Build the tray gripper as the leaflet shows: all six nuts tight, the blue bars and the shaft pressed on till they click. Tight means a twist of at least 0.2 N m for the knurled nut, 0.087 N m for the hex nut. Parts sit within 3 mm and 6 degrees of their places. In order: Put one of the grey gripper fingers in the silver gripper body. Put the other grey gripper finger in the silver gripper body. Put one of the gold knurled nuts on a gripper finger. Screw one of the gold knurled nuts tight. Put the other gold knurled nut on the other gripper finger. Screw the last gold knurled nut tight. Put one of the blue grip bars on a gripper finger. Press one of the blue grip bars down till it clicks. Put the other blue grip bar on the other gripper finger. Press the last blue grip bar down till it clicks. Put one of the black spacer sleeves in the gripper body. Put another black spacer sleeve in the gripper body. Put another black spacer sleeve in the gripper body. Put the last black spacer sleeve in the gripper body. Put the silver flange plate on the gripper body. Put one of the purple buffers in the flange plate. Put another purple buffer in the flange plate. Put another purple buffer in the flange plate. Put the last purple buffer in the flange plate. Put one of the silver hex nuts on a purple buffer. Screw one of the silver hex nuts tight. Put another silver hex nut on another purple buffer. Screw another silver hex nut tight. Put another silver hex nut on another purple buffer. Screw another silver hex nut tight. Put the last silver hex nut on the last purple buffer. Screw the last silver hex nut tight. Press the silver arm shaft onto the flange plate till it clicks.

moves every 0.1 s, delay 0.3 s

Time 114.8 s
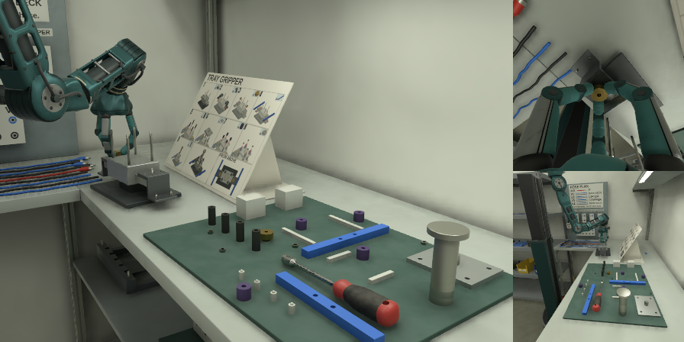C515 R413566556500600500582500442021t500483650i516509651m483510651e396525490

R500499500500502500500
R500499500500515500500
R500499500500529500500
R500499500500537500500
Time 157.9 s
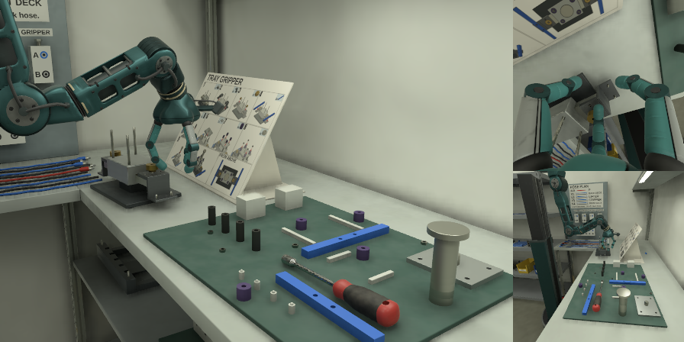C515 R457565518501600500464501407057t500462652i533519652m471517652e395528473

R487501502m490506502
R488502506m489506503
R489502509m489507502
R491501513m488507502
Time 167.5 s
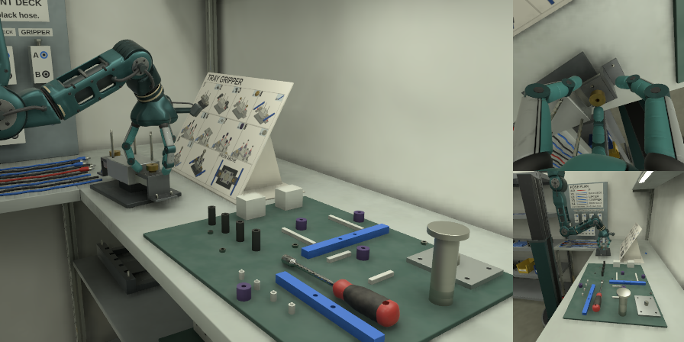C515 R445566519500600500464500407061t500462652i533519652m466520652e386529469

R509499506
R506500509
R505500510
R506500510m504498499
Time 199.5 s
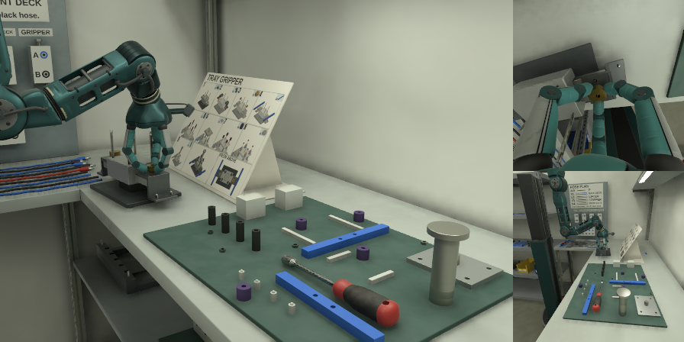C515 R443567519501600500489500401019t500482649i515509649m485509648e386529469

R501499502500523499500i474479479m526480479
Ri474479479m526480479
Ri474479479m526480479
R501499501501500500500i474479478m526480478
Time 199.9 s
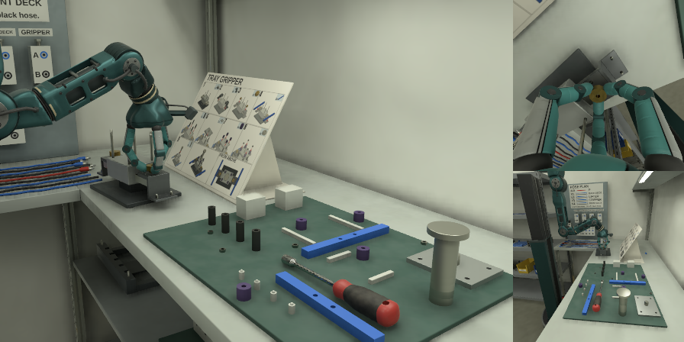C515 R442567519500600500447500415019t500482649i515509649m485509648e383529466

Ri474479478m526480478
R501499501500500500500i474479479m526480479
Ri474479479m526480479
Ri474479479m526480479
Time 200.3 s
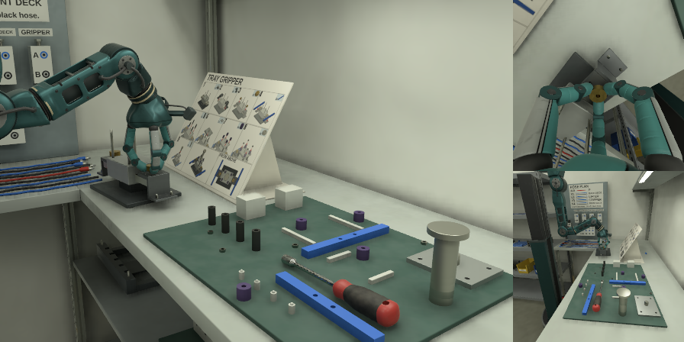C515 R442567519501600500440501420019t500482649i515509649m485509648e382529466

Rt500523485i476480481m524482481
Rt500519489i482483486m518484486
R501500501500499500500t500516492i486485490m515486490
Rt500515492i488486491m512487491
R501500501500497500500t500514493i489487492m511488492
R501500501500484500500t500513494i490487493m510489493
R501500501500470500500t500512494i491488494m509489494
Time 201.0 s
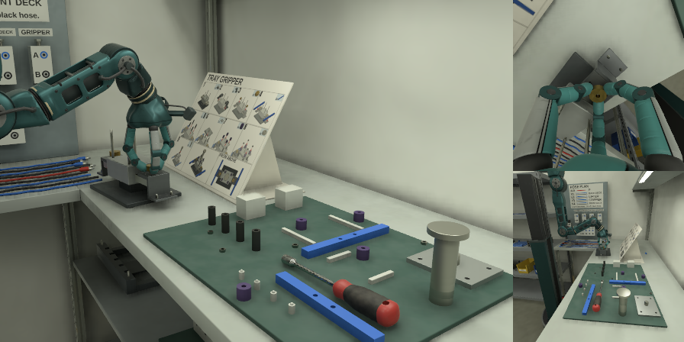C515 R442567519501600500440501420019t500481649i515509649m485509649e382529466

R501500501500462500500t500513493i492488494m509489494
R501500501500463500500i492488494m508490494
R500500501500475500500t500512494i493489495m508490495
Ri493489495m507490495
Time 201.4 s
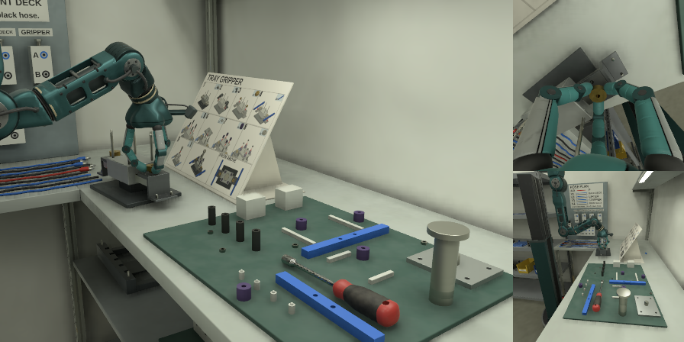C515 R443567519501600500464501407020t500481649i516509650m485509649e383529467

R500500501i493489495m508490495
Ri493489495m507490495
Rt500515492i489487492m512488492
Rt500524485i477481482m523482482
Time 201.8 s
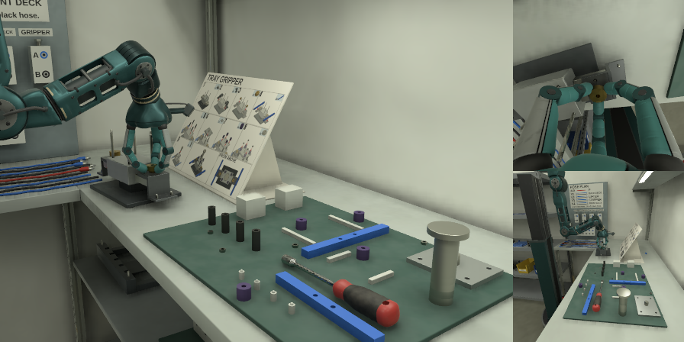C515 R443567519501600500491500400020t500481649i516509650m484509649e387529469

Rt500527483i473479478m527480478
Ri474479478m526480478
Ri474479478m526480478
Ri474479478m526480478
R500500502500502500500i474479478m526480478
R500500502500515500500t500527482i474479478m526480478
R500500501500528500500i474479478m526480478
R500500501501536500500t500527483i474479479m526480479
R500500501501536500500i474479479m526480479
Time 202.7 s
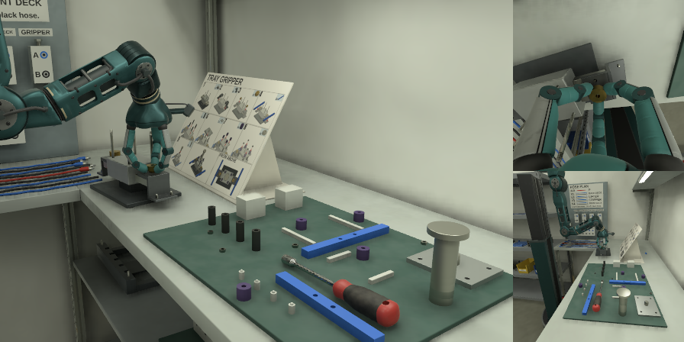C515 R443567519501600500489500401019t500482649i515509649m485509649e387529469

R501499501501523500500t500524485i477481482m523482482
R501499502500509500500t500527483i474479479m526480479
Ri474479478m526480478
Ri474479478m526480478
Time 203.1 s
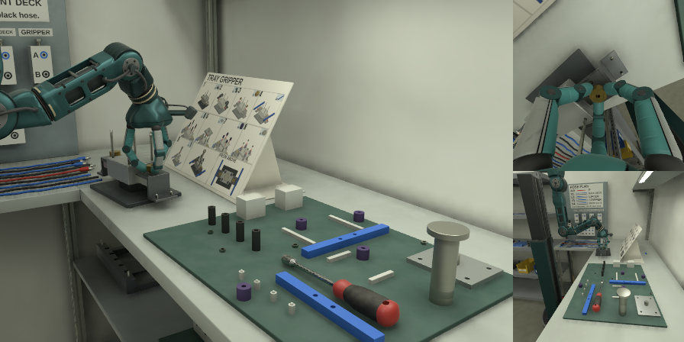C515 R442567519500600500447501415019t500482649i515509649m485509649e383529466

Rt500523486i477480481m524481481
Rt500519489i482483486m519484486
R501500501t500517491i485485489m515486489
Rt500515493i487486491m513487491
R501500501500497500500t500513493i489487492m511488492
R501500501500484500500t500513494i490487493m510488493
R501500501500470500500t500512494i491488493m509489493
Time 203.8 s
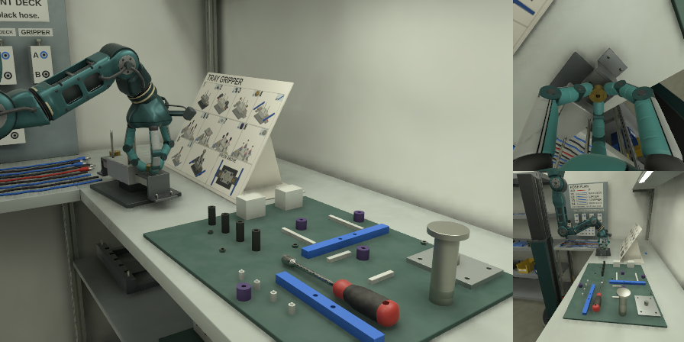C515 R442567519500600500440500420019t500481649i515509649m485509649e382529466

R501500501500462500500t500513493i492488494m508489494
R500500501500463500500i493488494m508489494
R500500501500475500500t500513494i493488495m508489495
Ri492488494m508489494
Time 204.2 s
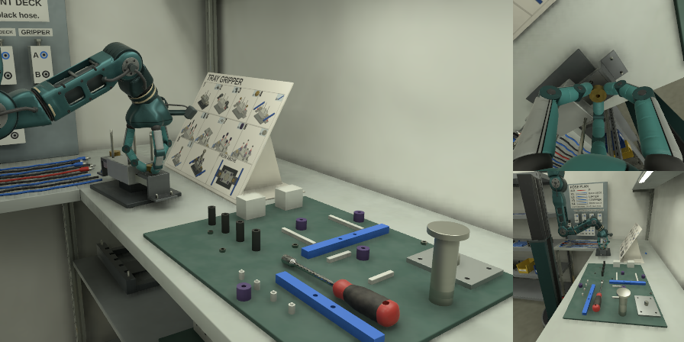C515 R443567519501600500457500409020t500481649i516509650m485509649e383529467

Ri492488494m509489494
Ri492488494m508489494
Rt500515492i489486492m512487492
Rt500525485i477480482m523481482
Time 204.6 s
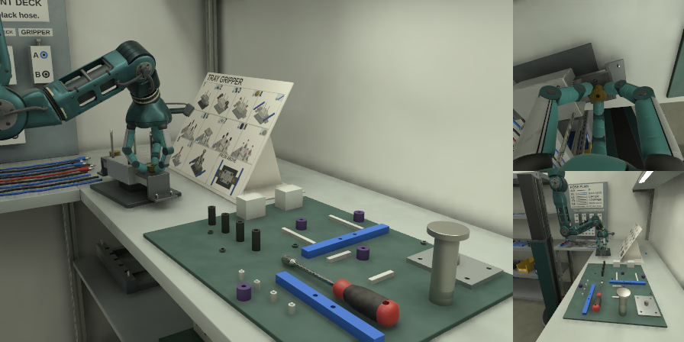C515 R443567519501600500491500400020t500481649i516509650m484509649e387529469

Rt500527482i474479478m526480478
Ri474479478m526480478
Ri474479478m526480478
Ri474479478m526480478
R500500501500502500500i474479478m526480478
R500500501500515500500i474479479m526480479
R500500501500529500500i474479479m526480479
R500500501501537500500i474479479m526480479
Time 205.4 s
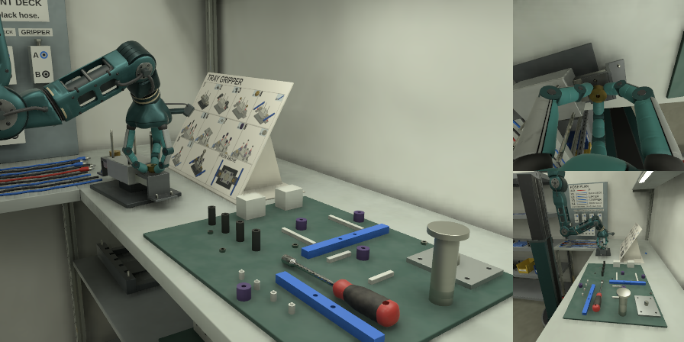C515 R443567519501600500491500400019t500482649i515509649m485509649e387529469

R500500501501536500500i474479479m526480479
R500499501501523500500i474479479m526480479
R501499501500509500500i474479479m526480479
Ri474479478m526480478
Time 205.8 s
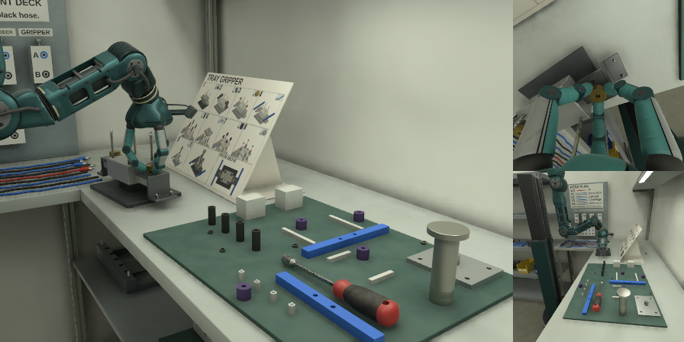C515 R443567519500600500458500409019t500482649i515509649m485509649e383529467

Ri474479478m526480478
Rt500523486i477480481m524481481
Rt500519489i482483486m519484486
R501500501t500516491i485485489m515485489
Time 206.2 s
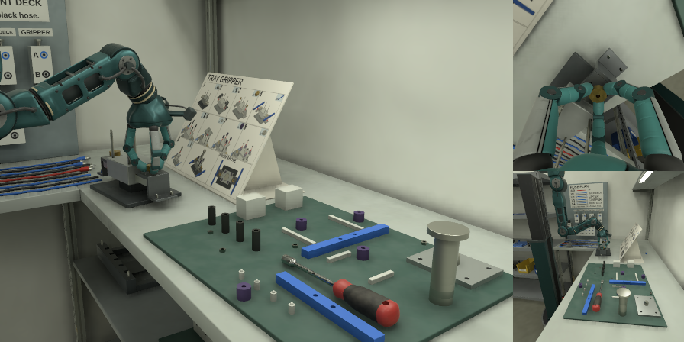C515 R442567519500600500440500420019t500482649i515509649m485509649e382529466

R501500501500499500500t500514492i488486491m513487491
R501500501500496500500t500513493i490487492m511487492
R501500501500484500500t500513494i490487493m510488493
R501500501500471500500t500514493i491487493m510488493
R501500501500462500500i491487493m510488493
R501500501500462500500i491487493m509488493
R500500502500475500500i491488493m509488493
